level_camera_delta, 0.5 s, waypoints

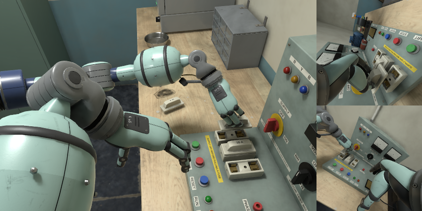R -35 373 247, 0 100 0, 100 0 8, 96, tips 15 -12 123, 21 106 124, 4 106 125, -13 107 122. L 210 534 488, 61 79 6, -9 -1 100, 16, tips 15 -29 124, 24 -61 125, 6 -60 125, -10 -43 56. Camera 694, -4 69 73, 100 6 0

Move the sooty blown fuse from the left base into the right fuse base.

R499500500500500500500 L507484415500500500486t500485496i498508498m500508496r500500500
